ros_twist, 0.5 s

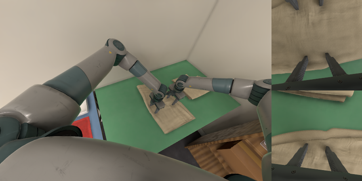R 594 -183 17, 1 0 -100, -77 -64 0, 64. L 481 -47 17, 0 1 -100, -77 -64 -1, 64. Base. Head 14 54. Camera 127 16 741, 56 14 -82, 25 -97 0

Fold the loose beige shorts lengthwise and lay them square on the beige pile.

right_twist: {linear: {x: 0.001, y: -0.003, z: -0.004}, angular: {x: 0.00, y: 0.00, z: 0.00}}
right_gripper: {position: 0.064}
left_twist: {linear: {x: 0.000, y: 0.000, z: -0.004}, angular: {x: 0.00, y: 0.00, z: 0.00}}
left_gripper: {position: 0.064}
cmd_vel: {linear: {x: 0.000, y: 0.000}, angular: {z: 0.000}}
head: {pan: 0.00, tilt: 0.00}
